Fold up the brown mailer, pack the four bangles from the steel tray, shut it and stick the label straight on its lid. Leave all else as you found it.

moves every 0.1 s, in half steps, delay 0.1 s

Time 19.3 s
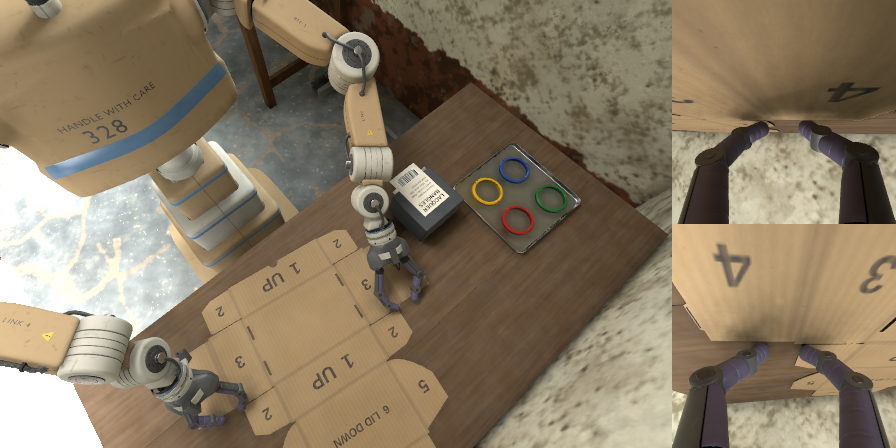C568 R444688224537584460582491556029t500477646i500523646e371603262 L533689279533557425589506544030t500523646i500477646e505629385

R472500539502494501500 L460496553515496510500
R466500542502494501500 L457496558517494511500
R465500544502494501500e479488491 L455496559516494512500
R467500545503494502500 L455496559514494511500t500501500
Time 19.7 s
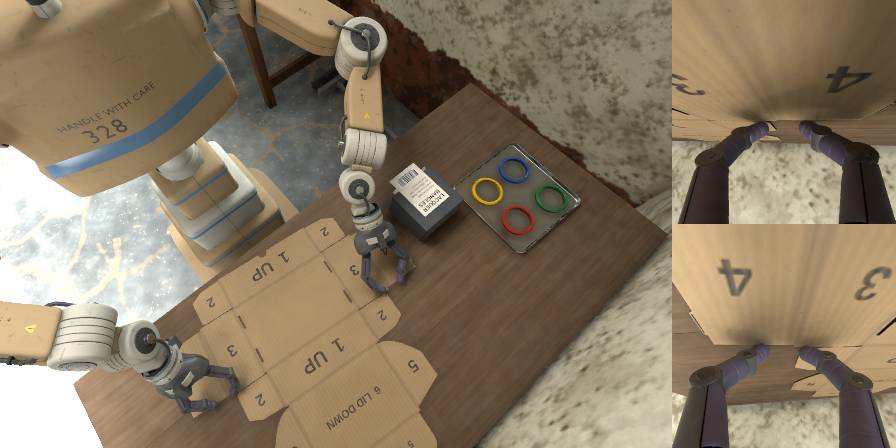C568 R439688232537584461580491559029t500477646i500523646e365601260 L525689289532566432587507548030t500523646i500477646e509627391

R467500545504494501500t500498500 L457498560514494511500
R466500542502494501500t500498501 L455498559517494511500
R466500542502494501500 L455498559517494511500e506484502
R466500542503494502500 L455498559516494512500t500501501
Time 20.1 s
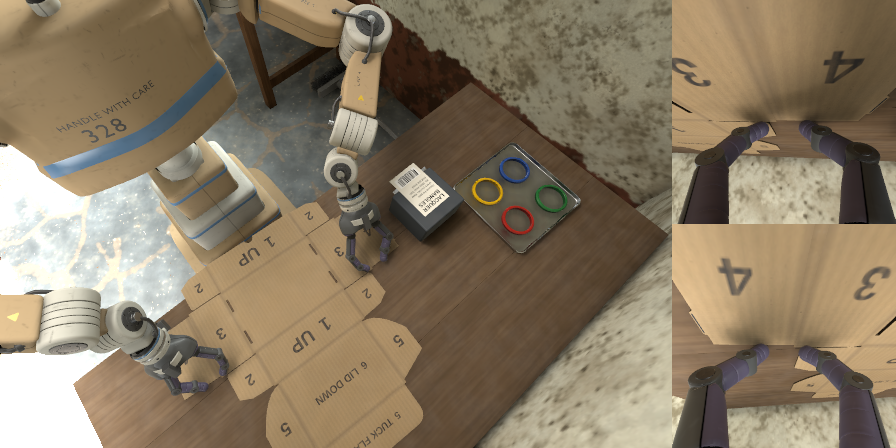C568 R433688240539585464578491562030t500476646i500523646e360598258 L517689301530574440585508552030t500523646i500477646e511625396

R465500544503494502500e483492496 L457498560516494512500
R467500545502492501500e483492496 L455498559517494514500
R468500543503494500500e483494496 L457498558517494511500
R473500534503496500500 L464500548514494508500
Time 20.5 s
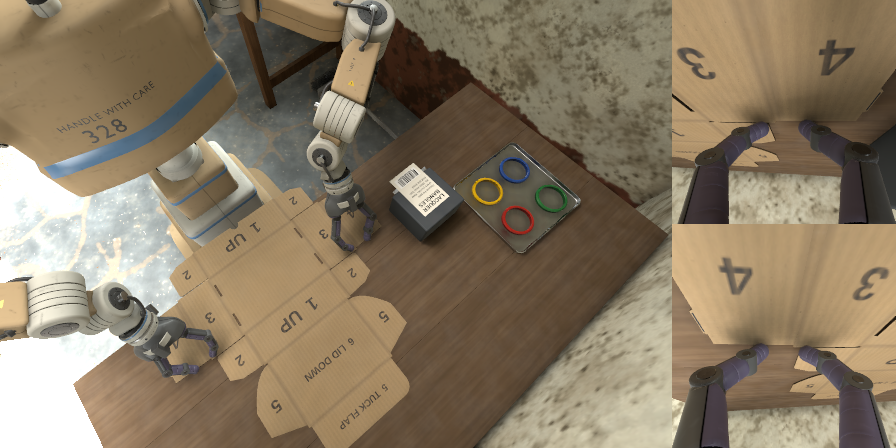C568 R426688249540585466574492566030t500476646i500523646e356597257 L508688314526582449582509557030t500523646i500477646e513621398

R480498525503496502500 L473496534511496509500
R494488508 L486478514
R509474492503500500500t500499500 L490458497505500504500e499462479
R524464476512504489500 L458454492505500507500e492442458
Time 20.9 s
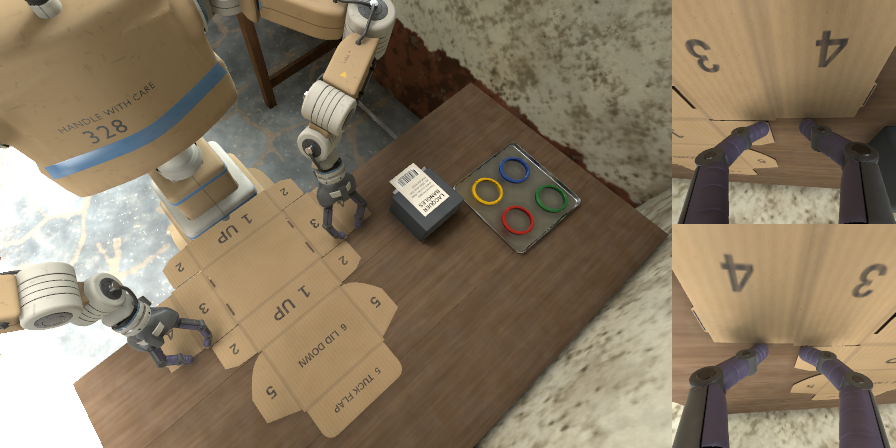C568 R424687252540586468573491568030t500476647i500523646e354596257 L504686319524586455580509559031t500524646i500477646e513619397

R535464466523506477500t500501499 L415468494508500512500e483430438
R536474465532506469500 L390484499512502514500t500500499e474434430
R537484470536506465500t500501500e471518492 L383492502512502514500e465438429
R535490472538508462500e456546491 L382494503510502516500e460444432
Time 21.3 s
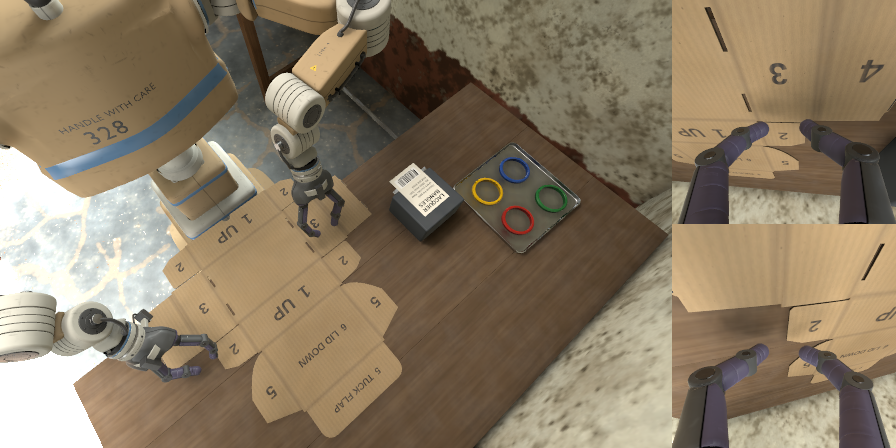C568 R432681245555582484572464559030t500477646i500523646e345597255 L484681318515591460580512559031t500524646i500477646e508603383

R536492475538508462500 L384500507512502517500e454454435
R531494474538510462500 L384498505512502517500e452470439
R536494475537508463500 L383498506512502517500
R537494476538508462500 L383496506510502516500
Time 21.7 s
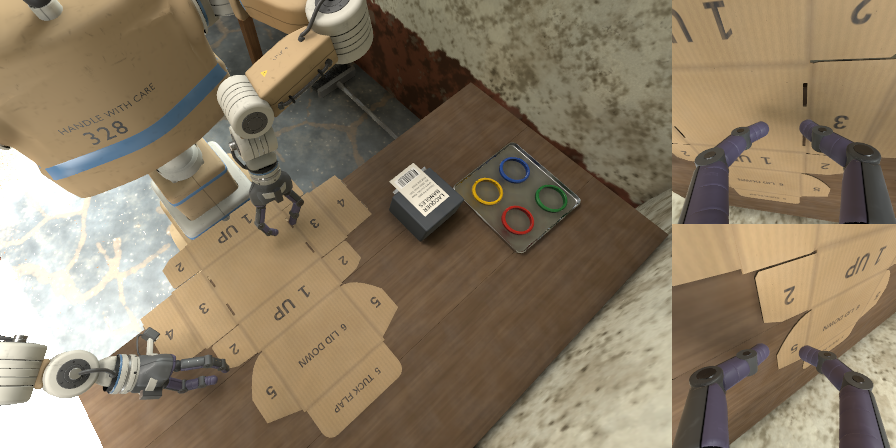C568 R440680240574568500562433541029t500477646i500523646e338609254 L460681320505595468579516559031t500524646i500477646e498596370

R534494476537508463500 L388498505510502516500
R527496483531508468500 L405500506509502515500
R520496488520506478500 L432498505507502511500
R511496496510504487500 L463498504
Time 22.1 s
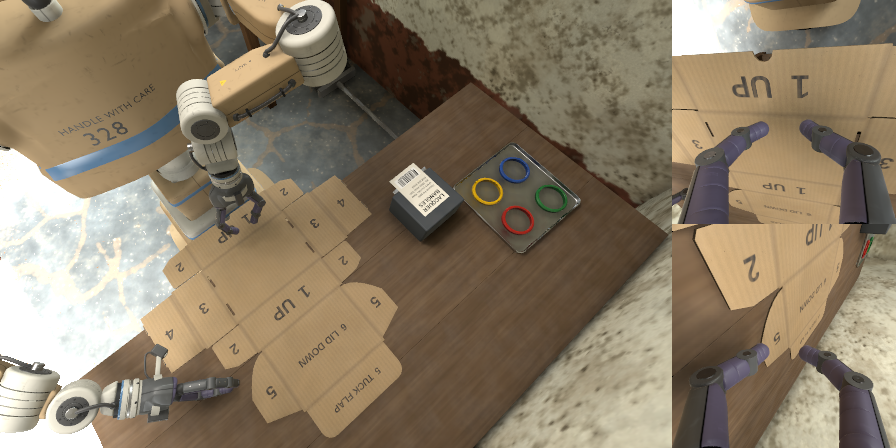C568 R446679236587549509547414522029t500477646i500523646e339620255 L441681320496596474578520560031t500524646i500477646e488597361

L488498503500500503500
R502498504501500498500
L500496503
hold
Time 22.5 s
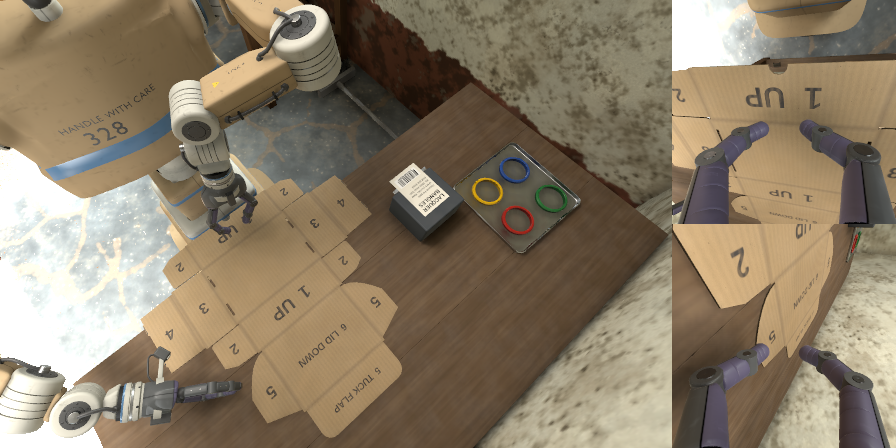C568 R447679235588547509545413520029t500477646i500523646e339621255 L439681321495596474578520560031t500524646i500477646e488598360

R498496503
hold
L502498504
L503500502
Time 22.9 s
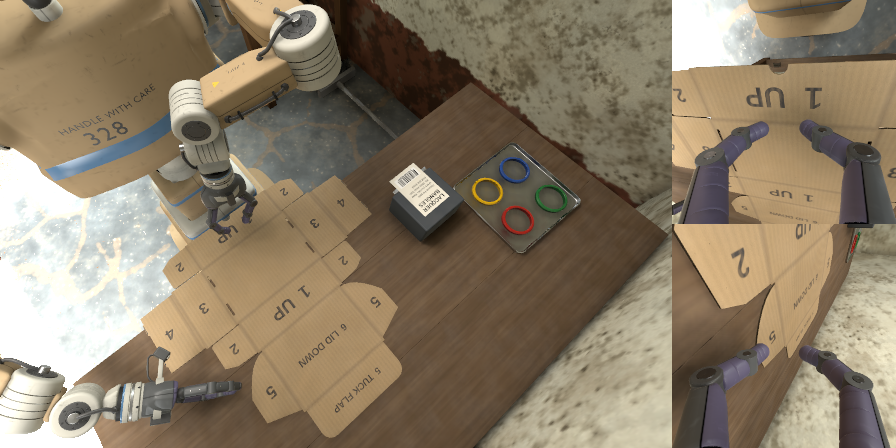C568 R447679235588547509545413520029t500477646i500523646e339621255 L439681321495596474578520560031t500524646i500477646e488597360

hold
hold
hold
R500502503 L502518504
R502508504 L505538504
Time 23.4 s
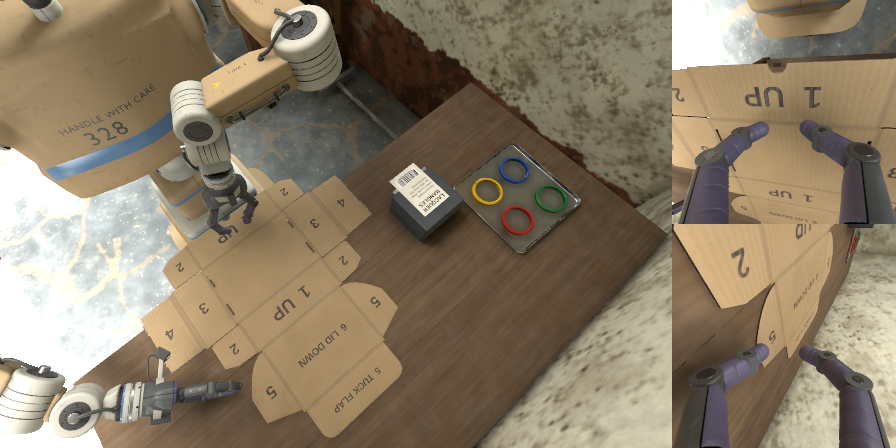C568 R447679235588547509545413520029t500477646i500523646e339621255 L439682320495596474578520560031t500524646i500477646e488599360

R502512504e515504504 L506540502
R502510504 L503524502
R500510503500502500500 L502516501t500500501
R503512502 L499516502
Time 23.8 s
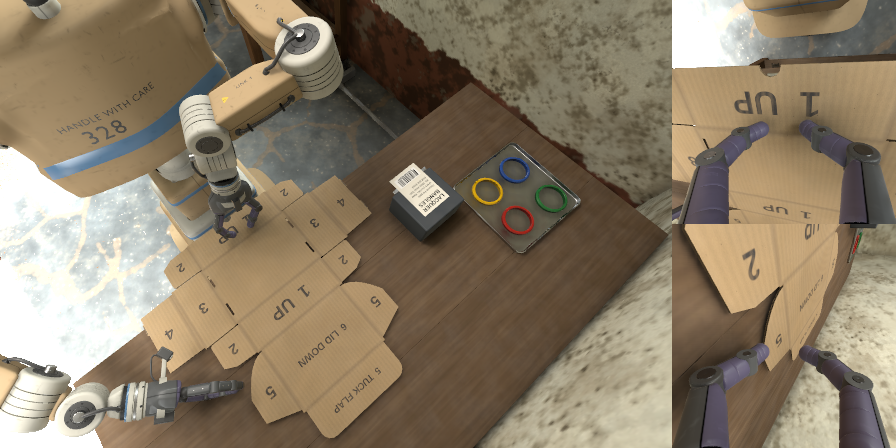C568 R447681235588547509545413520029t500477646i500523646e341621255 L440688320495596474577520560030t500523645i500477646e488602360

R519504505 L499510502
R538498510 L500504503
R548496513
R550496514497500500500
